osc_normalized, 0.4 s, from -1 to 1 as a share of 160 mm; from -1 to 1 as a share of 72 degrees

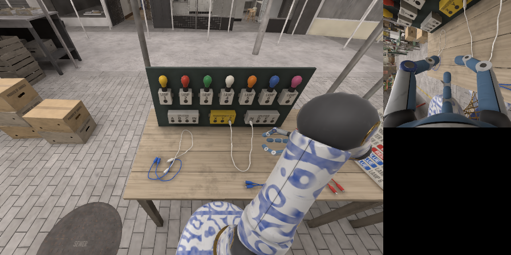R 425 -177 277, 56 62 -55, -40 -38 -83, 36, tips 0 -26 147, 22 13 146, -23 13 146. Base. Head 0 46. Camera 21 151 774, 70 0 -72, 0 -100 0

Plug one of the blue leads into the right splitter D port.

[-0.249, -0.064, -0.612, 0.015, 0.131, 0.221, 0.49, 0.000, 0.000, 0.000, 0.000, 0.000, 0.000, 0.000, 0.000, 0.000, 0.000, 0.000, 0.000, 0.000, 0.000]
